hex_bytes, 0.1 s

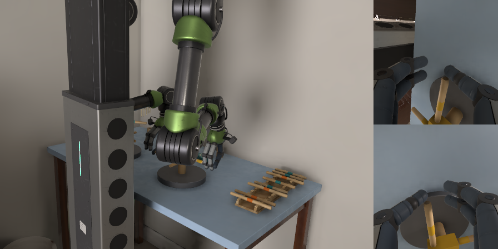R 117 489 1235, -11 98 -14, -59 -18 -79, 23, tips 0 -21 145, 12 20 146, -12 20 146. L -127 483 1380, -38 76 -52, 45 65 61, 24, tips 0 21 146, 12 -20 146, -12 -20 147. Base. Camera 582, 1 26 97, 100 -4 0

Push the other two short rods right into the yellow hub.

800800800800800800D0F800800800800800800800800800800800800800800800CFE800800800800800800800800800800800800
